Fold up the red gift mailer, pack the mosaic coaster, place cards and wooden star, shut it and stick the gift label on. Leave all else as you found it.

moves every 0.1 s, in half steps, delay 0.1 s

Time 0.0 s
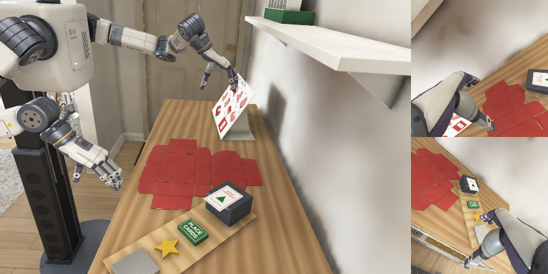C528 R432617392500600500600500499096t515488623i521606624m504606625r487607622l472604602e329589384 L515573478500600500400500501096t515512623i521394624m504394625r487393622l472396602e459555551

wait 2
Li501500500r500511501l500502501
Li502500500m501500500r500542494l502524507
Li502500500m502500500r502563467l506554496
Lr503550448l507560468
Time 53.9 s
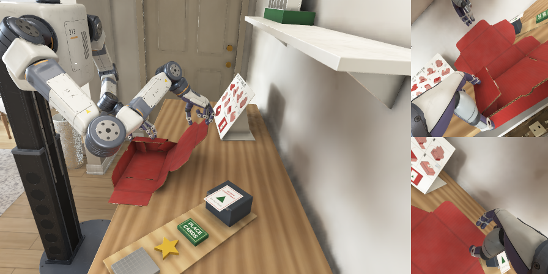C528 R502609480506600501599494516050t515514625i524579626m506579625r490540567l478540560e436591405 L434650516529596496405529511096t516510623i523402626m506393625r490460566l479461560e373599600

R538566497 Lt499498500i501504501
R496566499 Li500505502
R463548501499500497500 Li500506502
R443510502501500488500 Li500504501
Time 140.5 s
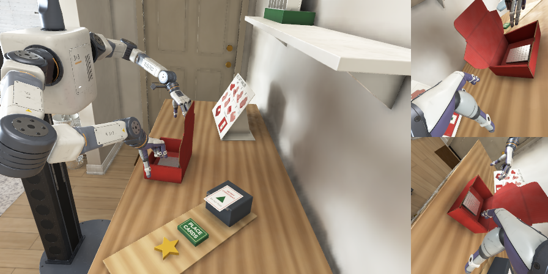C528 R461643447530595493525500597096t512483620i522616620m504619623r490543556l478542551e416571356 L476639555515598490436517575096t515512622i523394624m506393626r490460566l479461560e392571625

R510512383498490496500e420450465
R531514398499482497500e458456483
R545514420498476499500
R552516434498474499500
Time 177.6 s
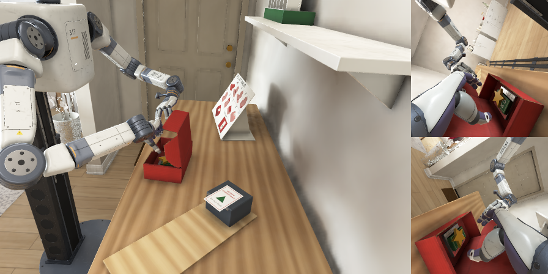C528 R458632474535585539470471591069t515505624i523589625m506590625r490540566l479539559e396597374 L463632512525585453552529580069t515495625i523411626m506411625r490460566l478461559e404591602

hold
R493512500500498493500 L492512502499502494500
R483528500499494484500 L482528502499508484500
R473544501497488476500 L472544505497512476500
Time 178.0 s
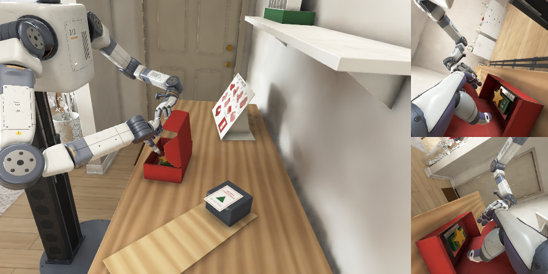C528 R458633474537584539468472591071t515504625i523589625m506590625r490540566l479539559e396597374 L463633512526584453553528580069t515495625i523411626m506411625r490460566l478461559e403591602

R468554500496486471500 L470552508494516469500
R476544500495488475500 L477542509495512475500
R488522499497494486500 L491522503
L500506500501502496500
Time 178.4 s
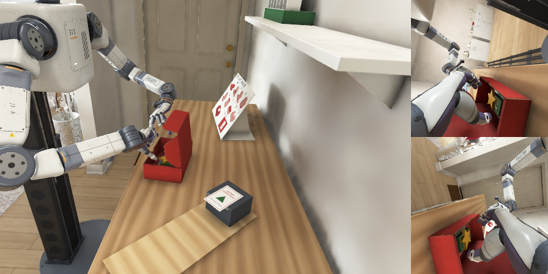C528 R453641474548578541457480588071t515504625i523589625m506590625r490540566l479539559e390598374 L458641513536577448564520574070t515495625i523411626m506411625r490460566l478461559e396593603

hold
R500500500
hold
hold
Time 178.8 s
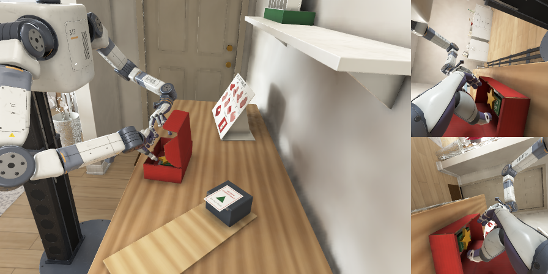C528 R453641474548577541457480588071t515504625i523589625m506590625r490540566l479539559e389598374 L458642513536577448564519574070t515495625i523411626m506411625r490460566l478461559e396593603

R497500501 L497498501
hold
hold
hold
R494458481502502508500 L499458519502498508500
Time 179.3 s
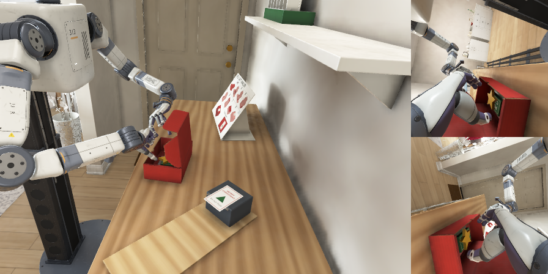C528 R453641474548577541457480588071t515504625i523589625m506590625r490540566l479539559e389598374 L458641513536577448564519574070t515495625i523411626m506411625r490460566l478461559e396593603

R489416463500502517500 L500416539506496516500
R492388451500502522500 L507388551507496522500
R500388451499504526500 L512388547507496525500
R522392454500504529500 L533392537508496527500e546454517
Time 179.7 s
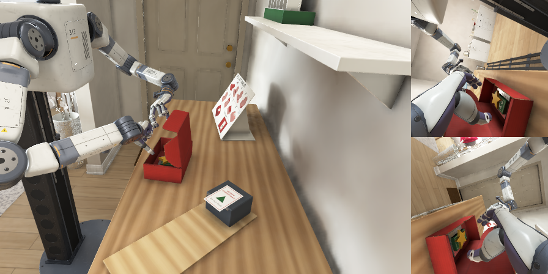C528 R451629468542581540460477588071t515504625i523589625m506590625r490540566l479539559e390591367 L458629519531582451561523576070t515495625i523411626m506411625r490460566l478461560e397586609

R546398458499504533500 L554398527510496531500e568464496
R569412467500504536500 L575412515511494534500
R585428476498506538500 L587428501509494536500
R589466493498506535500 L590468482511494534500
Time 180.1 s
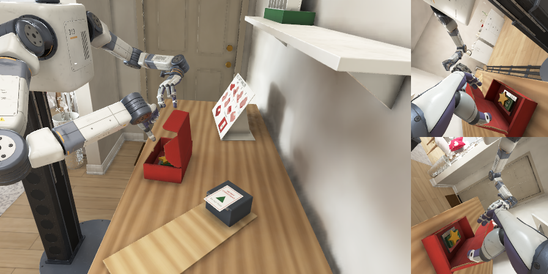C528 R458609460525589539468470590071t515504625i523589625m506590625r490540566l479539559e400583364 L466609526515589457553530579070t515495625i523411626m506411625r490460566l478461560e409579609

R588504510498506530500 L581504466510496528500
R561540520499502519500 L554540464508496517500
R531552519 L524554473504498508500
R505552513499496502500 L502554487502504501500
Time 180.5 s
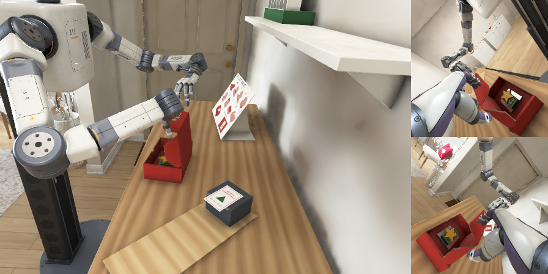C528 R473608461507593537478465591071t515504625i523589625m506590625r490540566l479539559e415585373 L481608521498592462544535583070t515495625i523411626m506411625r490460566l478461560e426580597

R497546505498494499500 L496544495501508498500
R499542502 L498540499
R499540504500502500500 L498538496500498500500
R497528515499516502500m500499500 L492528487502484501500
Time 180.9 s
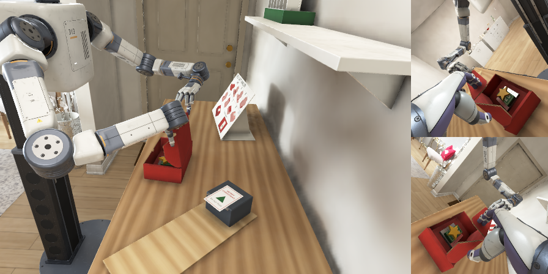C528 R474617462506593537475466590071t515504625i523590625m506590625r490540566l479539559e415589377 L481617519496593463547534581070t515495625i523410626m506411625r490460566l478461560e427583593

R490516525501528503500 L483514479501472503500e466510525
R489504534505530503500m500498501 L480504472495470504500m500500501e467510523
R491500538509522501500 L481500468491478503500
R491502538508508496500 L481502468492492497500
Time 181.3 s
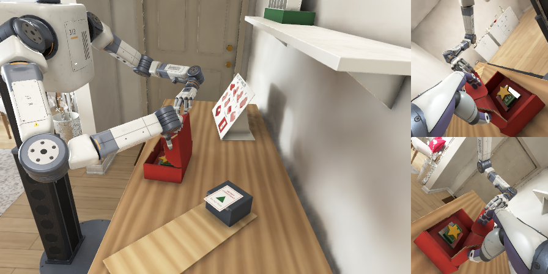C528 R472621466509592537488464593072t515503625i523590625m507590625r490540566l479539559e411591376 L479620516500593462534536587071t515496624i523410626m507411625r490460566l478461560e422586596

R487508533502498489500t500503500m499499500 L480508472494502491500
R480514522500494486500 L474514485495506487500
R472516512499494484500t500504500 L469518496496506485500t500497500
R477514506500496490500t500504500 L477512501t500496500
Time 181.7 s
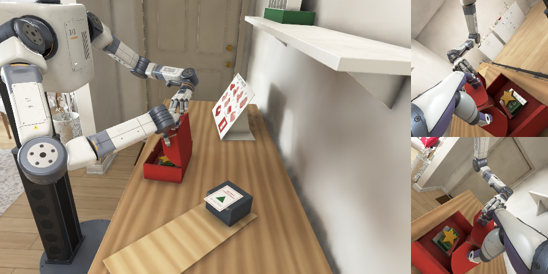C528 R470621472515591540488462592072t515502624i523590625m506589625r490540566l479539559e409594377 L475621511505591458534538586073t515498624i523410626m507410626r490460566l478461560e418588596

Lm500500499
Rt500505500 Lt500495500
Rt500506500m500501500
Lt500495500m499501500
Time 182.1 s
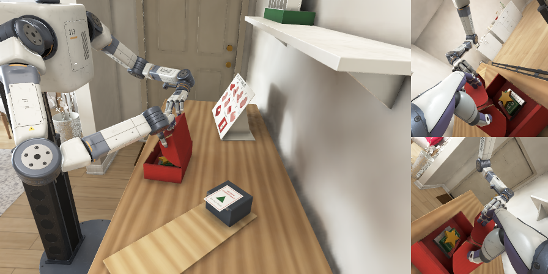C528 R467623473518590540485463592072t515502624i523590625m506589625r490540566l479539559e406595377 L472623511508590457537537585072t515498624i523410626m507410625r490460566l478461560e415589598

hold
Lt500495501
R499502502501498498500t501505501 L498502499498502499500
R486512503500496490500 L486512500497504491500t500494501
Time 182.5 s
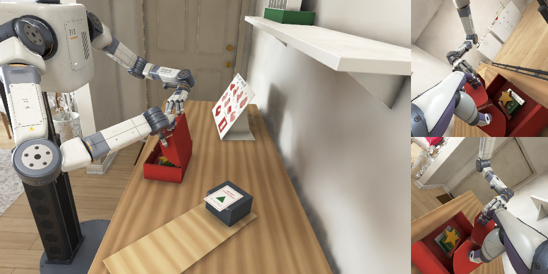C528 R467623473518590540485463592071t514504624i523590625m506590625r490540566l479539559e406595377 L472623511508590457537537585072t515497624i523410626m506410625r490460566l478461560e415589598

R469522506501494481500 L470524501495508482500
R459530506500494476500 L461532504494508477500m500501501
R461532504500494476500e463502487 L461532504494508477500t500496500
R476522503499494484500 L475522505496506485500
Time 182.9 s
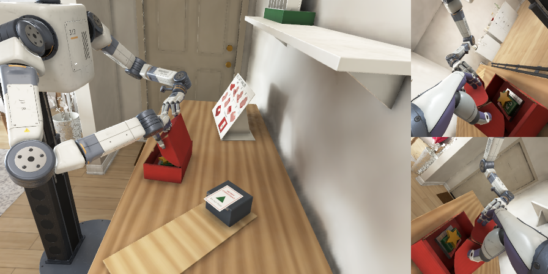C528 R463626474526588540478464591070t515505625i523590625m506590625r490540566l479539559e401596375 L468626511515588454544535583070t515495625i523410626m506410625r490460566l478461560e410590600

L490512500t500497500
R500502500 Lt500498500m501501500
Rt500502500 L503504499500500500500
L500502500t500499500
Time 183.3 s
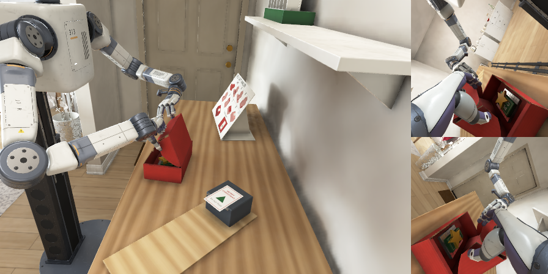C528 R460629474531586541474467591069t515506625i523590625m506590625r490540566l479539559e399595374 L465628511520586452548534581068t515493625i523410626m506411626r490460566l478461560e406591601

Rt500501500
R495490494 L497490508t500500499
R484470481502502501500t500498500 L490470522502498501500t500502500
R482446470501508506500t500497500 L489446534501492506500t500503500m500499500
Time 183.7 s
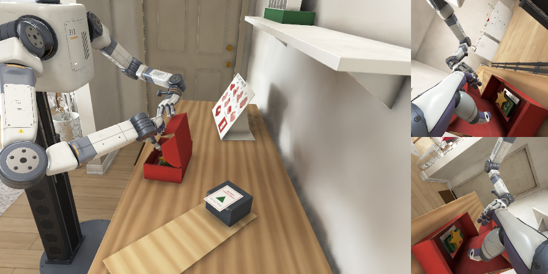C528 R460628474531586541474467591068t515507625i523590625m506590625r490540566l479539559e399595373 L465628512520586452548534581067t515493624i523410626m507411626r490460566l478461560e406591601

R488428468503518514500 L495426535501482513500
R500422468504526519500 L508422530501474520500
R512426469506530523500 L521426526503470524500e503456531
R525438474505532525500 L531438519502468526500
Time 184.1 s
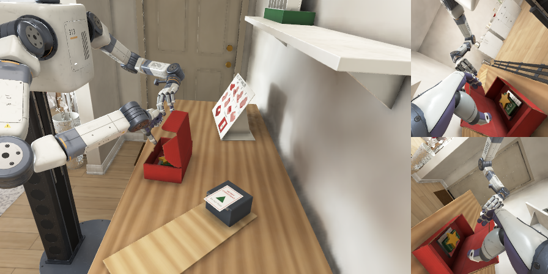C528 R457616468529588539486464592070t515504625i523590625m506590625r490540566l479539559e396588366 L464616518518587455537536586070t515495624i523410626m507411626r490460566l478461560e403584608

R536452479505532525500 L541452511502468526500
R549466482505532525500 L551464503502468526500
R556478485503532524500 L559476499503468524500
R563486490503532524500 L564486495503468524500
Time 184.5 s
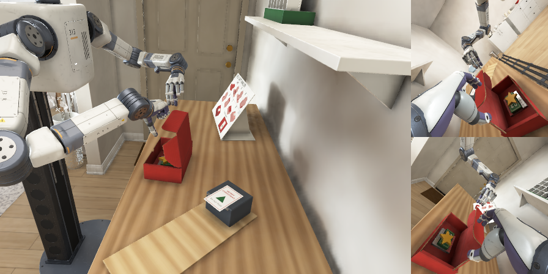C528 R463606463522591536512461591070t515504625i523590625m506590625r490540566l479539559e398584364 L471606521512591460511539591070t515495624i523410626m507410626r490460566l478461560e407578611

R563494493505532525500 L563496493503468524500
R563510497505532525500 L562510487503468524500
R559528502504532522500 L557526481503466524500
R547532506502526518500 L544532482502474518500
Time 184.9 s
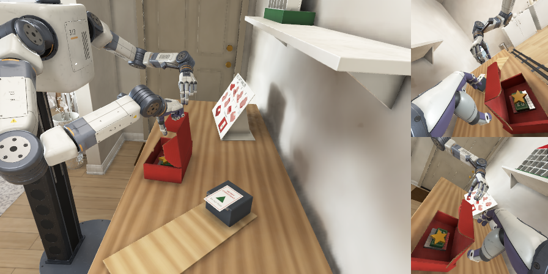C528 R475605461514593534538463585070t515504625i523590625m506590625r490540566l479539559e405586367 L483605520505593463485537592070t515495624i523410626m507410626r490460566l478461560e414579607

L524520490500486510500
R507504500501506503500
L497500501501498498500
R498500499 L497498501
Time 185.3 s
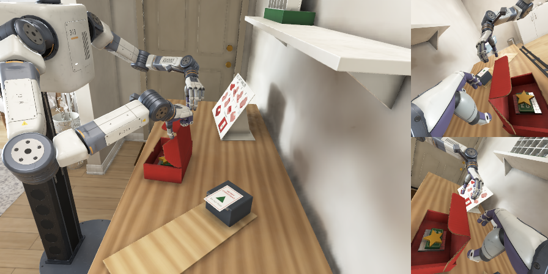C528 R481609462510593534551466579070t515504625i523590625m506590625r490540566l479539559e407588371 L489609518500593464471534589070t515495624i523410626m507410626r490460566l478461560e417580603

hold
hold
hold
hold
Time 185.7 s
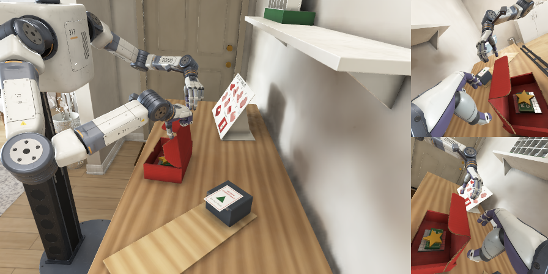C528 R481609462510593534551466579070t515504625i523590625m506590625r490540566l479539559e407588371 L488609518501594465471534589070t515495624i523410626m507410626r490460566l478461560e417580603

R503500499 L502500501
hold
hold
hold
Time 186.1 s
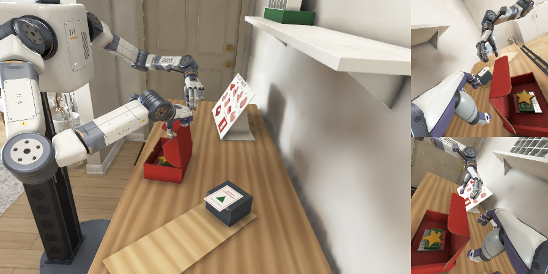C528 R481609462510593534551466579070t515504625i523590625m506590625r490540566l479539559e407588371 L489609518502594465471534589070t515495624i523410626m507410626r490460566l478461560e417580603

hold
R497526501 L498526499500502500500
R496552502500498500500 L499552497
R496570502 L498570496500504500500
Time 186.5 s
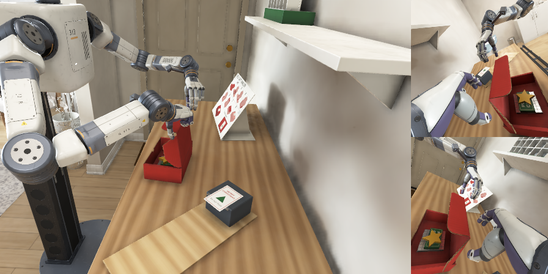C528 R482610462510593534551466579070t515504625i523590625m506590625r490540566l479539559e407589371 L489610518502594465471534589070t515495624i523410626m507410626r490460566l478461560e417581603

R498564503 L498564496500502500500e494518488
R491544513501510498500 L488546489500492500500
R484520528502520497500 L478522480498480499500
R480506537503520495500 L469506471495480497500
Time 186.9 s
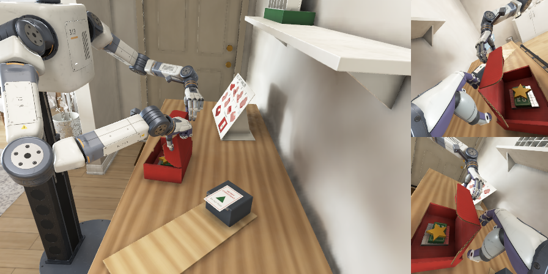C528 R481622463510593534552466578070t515504625i523590625m506590625r490540566l479539559e404592373 L488622517501594465471534589070t515495624i523410626m507410626r490460566l478461560e415585601

R481502538503512492500 L470502470493488495500
R480506532502502489500 L471506475493498493500
R474512523505496486500t501502500 L470512484492504487500
R465518515505492482500t502503500 L464518492490508483500t502497501
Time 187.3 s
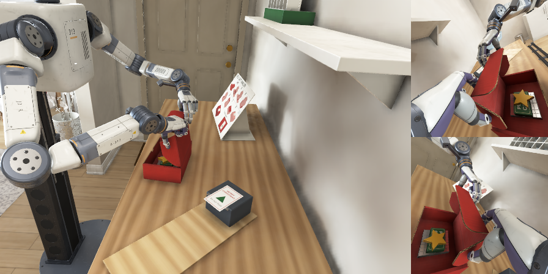C528 R477623470518592535557462573073t514502624i523590625m506590625r490540566l479539559e399597376 L483623511507592462464538585073t514498624i523410626m507410626r490460566l478461560e410586603

R459522511506488480500t502504500 L458522501488512482500
R457526509505486479500t502505500 L458524505489514480500t502495501
R459528506505486479500 L461526507488514482500t503495500
R473520504505490486500t503505500 L475520505492510487500t503495500
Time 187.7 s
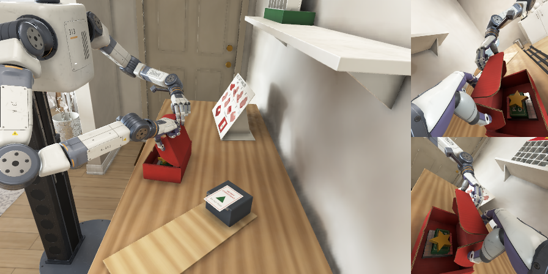C528 R470626472527588540546452575072t514502624i523590625m506590625r490540566l479539559e393597374 L476626511515588455475547585073t514498625i523410626m507410626r490460566l478461560e402589604

Ri501499501 Lt503495500
L498502499498502499500
Rt502504501
Rt502504501i501498500 Lt502496500
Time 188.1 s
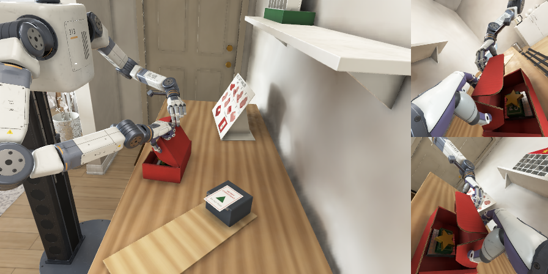C528 R467629472530585542540448576071t515504624i523590626m506590625r490540566l479539559e391595371 L473629511518586452482551584071t515496624i523410626m507410626r490460566l478461560e398591604

hold
Lt502495500
Ri501498500
R499504502500498500500 L497502498
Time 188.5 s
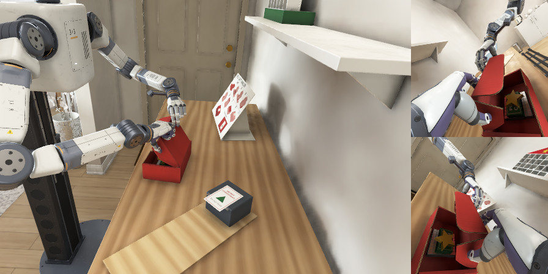C528 R467629472530585542540448576071t515504624i524590626m506590625r490540566l479539559e391595371 L472629511518586452482551584071t515496624i523410626m507410626r490460566l478461560e398591604

R486512503501494496500 L486510500498506496500
R475522505502488489500 L473520504494510491500
R468530505502484487500 L468528507494514488500
R470534501502484487500e514476480 L468532507494516488500
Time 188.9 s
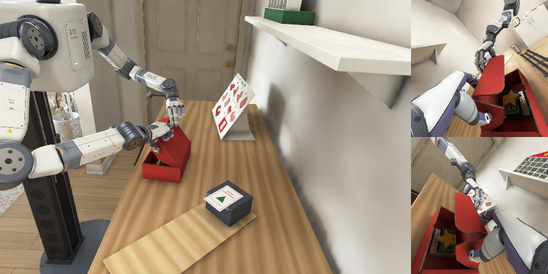C528 R465630473531584544535447577071t515504624i524589626m506590625r490540566l479539559e392593369 L470630512519584450486553584070t515495624i523410626m507410626r490460566l478461560e395592604

R474536499499484487500e494500498 L474534506495518489500
R477534501500484490500e474522514 L478534504495516489500
R486522503500488493500e475522515 L486522503497512493500t501497501
Rt501503500e487514508
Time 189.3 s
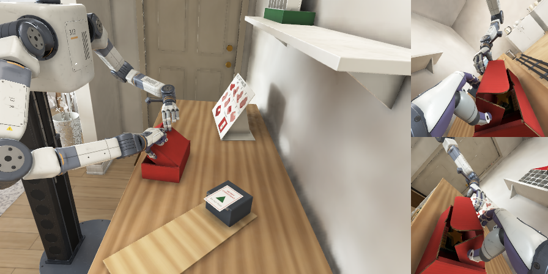C528 R460637473533581548523444580070t516505625i524590625m506590625r490540566l479539559e392591368 L465637513520581445499556583070t516495624i523410626m507410626r490460566l478461560e391596602

R500502500
Ri500497499
Rt500503500
R495492494501494496500 L501498498506500502500t501498500
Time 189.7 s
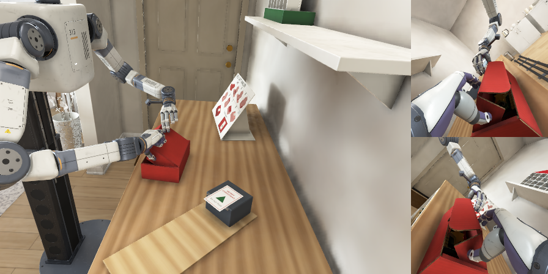C528 R459638473533581549520443580070t516505624i524589625m506590625r490540566l479539559e390593369 L464638513519581444502556583070t515495625i523410626m507410626r490460566l478461560e391596601

R482478483502484489500i500498500 L501494498518502502500
R473476476505474482500i500499501 L501490498525502505500e536464525
R473488479508470478500 L500490500527502506500
R479504485509468477500t499499500i500501500 L502492501521500505500t500498500i501502500
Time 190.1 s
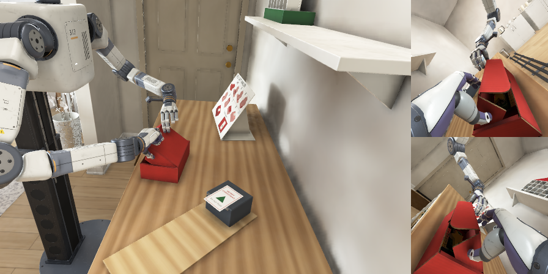C528 R456635471533578553509441581067t516507624i524587625m506590625r490540566l479539559e385594368 L464637513517586452501548587070t516495625i523409625m507410626r490460566l478461560e394593604

R481512492506466477500t499497500i500501500 Lt499501500
R483518493506466477500 L500500500504500501500t499502500
R482522495506466477500
R485522494506466477500e516512519 L500498500
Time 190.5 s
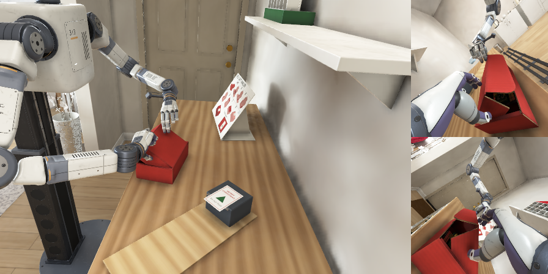C528 R452636469532570564482438576071t515505624i523591625m506590625r490540566l479539559e381598372 L464636514515591461500540592069t516494625i524411625m507410626r490460566l478461560e398590606

R486520495504466476500i501497501e526510515
R488518499506466477500e529510518
R489516502506466477500i501497501
R492516502507470476500i501497500
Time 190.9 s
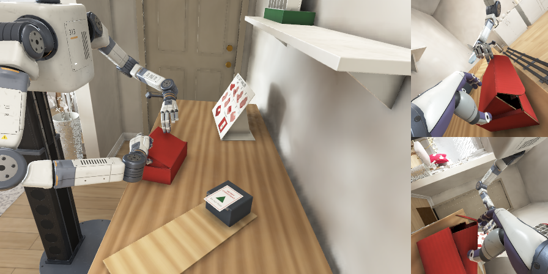C528 R449639468526562574456439566072t515504624i523590626m506590625r490540566l479539559e385601376 L464636514515591461501539592069t515495625i524411625m507410626r490460566l478461560e398589606

R494520505508478474500
R499524509507494476500 L500500500502500501500
R501526513503514478500t501502500i500497500 L500498500506500502500
R503524514498526479500 L500494500515502503500
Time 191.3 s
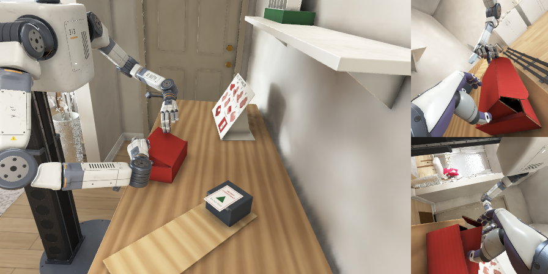C528 R447642469525553581438445556072t514503624i524590626m506590625r490540566l479539559e387603380 L464636514515591461500539592069t515495625i524411625m507410626r490460566l478461560e398589606

R503518514490532479500 L499490497527504506500
R504514515485536483500 L502486497536504508500
R507512515485538487500t505499501i499496500m500499500 L505486496539502510500
R506510512487532491500t506498501m501499500e463496494 L506486495542502509500
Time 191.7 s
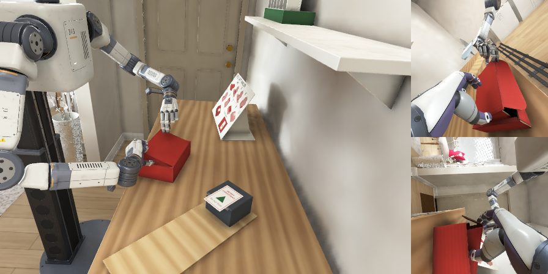C528 R448645472547551572442456569068t511507624i525590625m506590625r490540566l479539559e377605380 L464634514511596476501524597069t515495625i524411625m507410626r490460566l478461560e405586606

Rt508497500m501498500 L505486493542502509500
Rt508496500i499497500 L506486492542502509500
R505506496499504502500t509496500 L506488492541502511500
Rt509495500 L505490493533502508500
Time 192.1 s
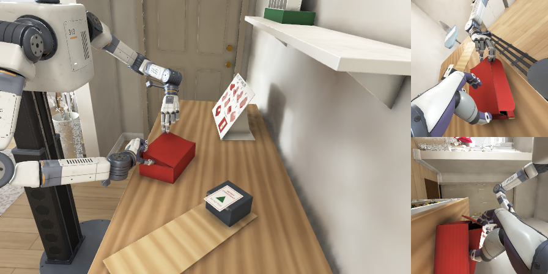C528 R449646473558552562450463578068t512507624i524589625m506590625r490540566l479539559e373604379 L464632514504600503502497600069t515495625i524411625m507410626r490460566l478461560e416584601

Rt510495500
Rt510494500
Rt511494500i498497501
R504506498t511493500m500498500
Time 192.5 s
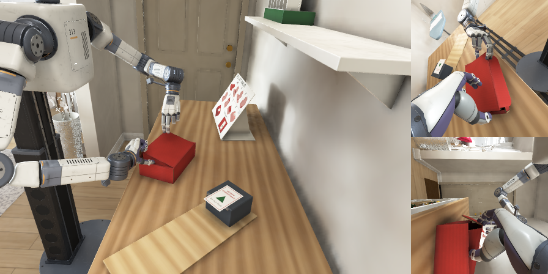C528 R449646473558552562450463578068t512507624i524589625m507590625r490540566l479539559e373604379 L464631514501598517503483598069t515495625i524411625m507410626r490460566l478461560e423584596

R505504496t512493500 L504502498500502500500
R507492493t512493500 L508500498500506500500
R511476488t513493499 L513498499500512500500
R516466484t511493499 L516498499500516500500
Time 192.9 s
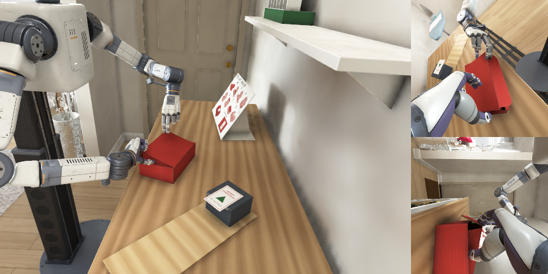C528 R449645473558553562450463578069t515505625i523590626m507589625r490540566l479539559e373604379 L465631514501598517504483598069t515495625i524411625m507410626r490460566l478461560e423584596

R516458487t497501500i500498500 L517498500500518500500
R516458487t491504500m500501500 L517498500500516500500
R517460490i501499499 L516498501500516500500
R518462488t495503500i501500499 L514498500500516500500
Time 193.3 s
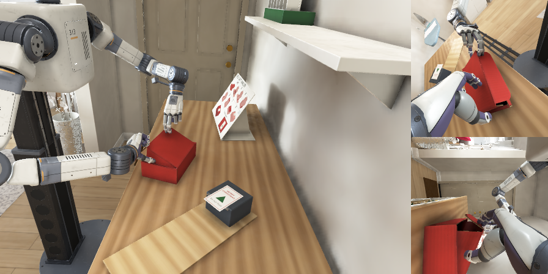C528 R452638470559553561451463579071t520502624i522587626m507588625r490540566l479539559e374601375 L468630514503598517515483597069t515495625i524411625m507410626r490460566l478461560e426583594

R517464490i501502499 L514498500500516500500
R512476494i501503500 L510500500
L504500501
hold
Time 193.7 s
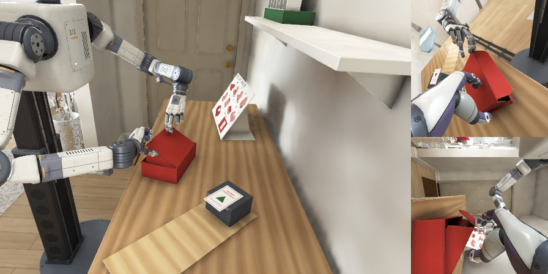C528 R455631468559553561451463579070t515504624i524588625m507589625r490540566l479539559e377599373 L471630514504599517524483595069t515495625i524411625m507410626r490460566l478461560e428582592

hold
hold
hold
R490498500 L505480496502496501500t500507500i499493500m500494500
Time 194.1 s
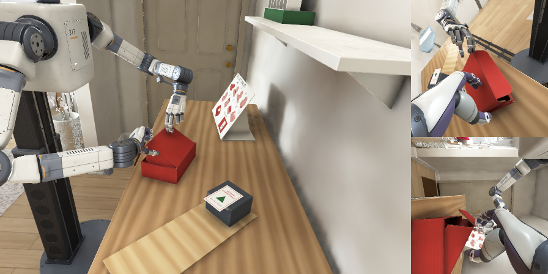C528 R455631468559553561451463579070t515505624i524589625m507589625r490540566l479539559e377599373 L471630514504598517524483595069t515495625i524411625m507410626r490460566l478461560e429582592

R481496504e492490490 L511462491504490501500t500517498i499487500m500483500
R474494506 L515466481509480501500
R473496508 L516486472514470500500i500493499
R474498506499500502500 L516500470516464501500i500495498
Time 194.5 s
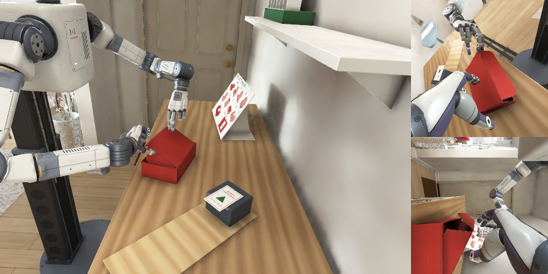C528 R451630469559553561451463579070t515505624i524589625m507589625r490540566l479539559e376597371 L473625512502598521516479597096t515510623i523398625m507395626r490460566l478461560e431581591

R478502507 L519502469516462501500i500496499
R480508508497498505500 L518504471516462501500
R483516510495496507500 L518502471516464501500
R487520508495496507500 L518502471516464501500
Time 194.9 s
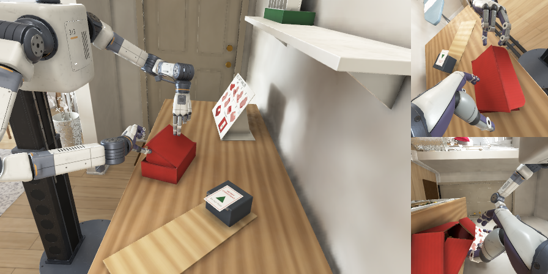C528 R447631470557555561452463579070t515505624i524589625m507589625r490540566l479539559e374596370 L476625506494595531492468595096t515512623i523394624m507394626r490460566l478461560e436581584

R487522508495496507500 L518504471516464501500
R488518506495496507500 L518504471517464500500
R491516506498494506500 L518504471517462500500
R495516504500492507500 L518504471516462501500
